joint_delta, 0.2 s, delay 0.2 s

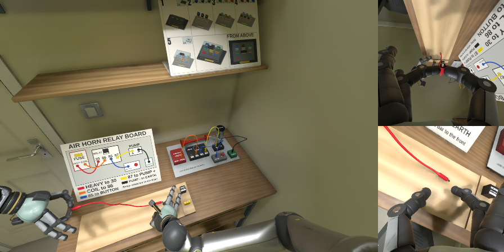R joints 28 22 -93 107 43 -65 102, 441 59 70, 66 24 -71, 57 -77 27, 35, tips 0 -27 145, 23 102 129, 0 26 147, -23 99 132. L joints 70 83 -89 102 -54 27 -60, 443 361 199, 9 -61 -79, 99 15 0, 4, tips 0 14 129, 23 -79 144, 0 -8 131, -23 -78 145. Torso joints 906. Base. Camera 137 -12 792, 75 -14 -64, -18 -98 0

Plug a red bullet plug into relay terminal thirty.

R500500500500500500500501t500499500i500500500m500500500r500505495 L504509539561544548578496t500494496i500502501m500510494r500501501 B500500500
